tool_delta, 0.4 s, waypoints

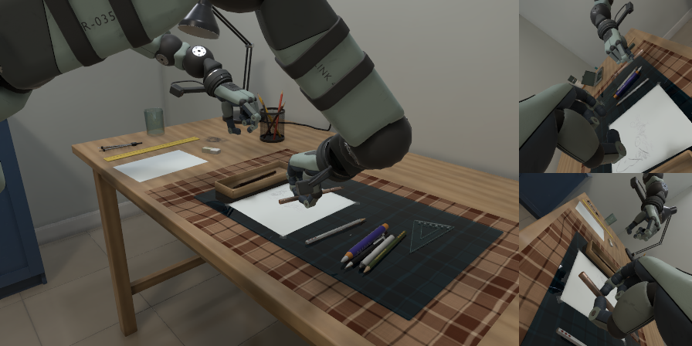R 65 285 600, -9 95 29, -43 -30 85, 0, tips 15 30 90, 16 45 91, 6 38 54, -8 36 48. L -31 230 800, 24 95 -20, -73 31 61, 12, tips 14 -22 90, 14 -57 92, 5 -36 63, -9 -34 56. Camera 376, 0 37 93, 100 1 0

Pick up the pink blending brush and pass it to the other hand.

R531610531479505486500t501504498i501496498m500500500r500500500 L503480523500505517501t500500500i499500500m500500500r500500500
